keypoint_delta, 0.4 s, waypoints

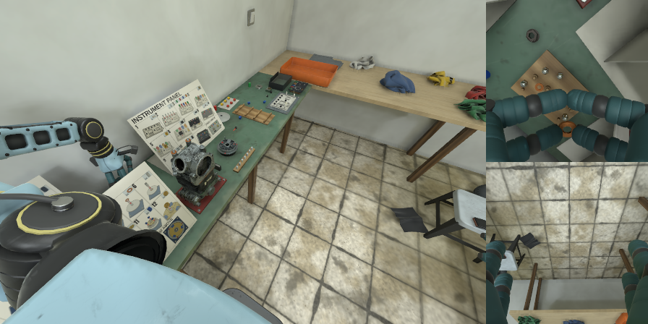R 482 328 58, 17 94 29, -85 0 52, 112, tips 19 -66 131, 19 66 131, -19 66 131, -19 -66 131. L -419 530 388, 7 100 0, 32 -2 -95, 0, tips 19 7 108, 19 -7 108, -19 -11 109, -19 12 109. Base. Head 31 49. Camera 1466, 0 75 66, 100 0 0

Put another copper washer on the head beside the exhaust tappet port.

R500500500t500500500i500500500m500500500r500500500 L567391536498500490510501492t500500500i500501499m500502499r500498499
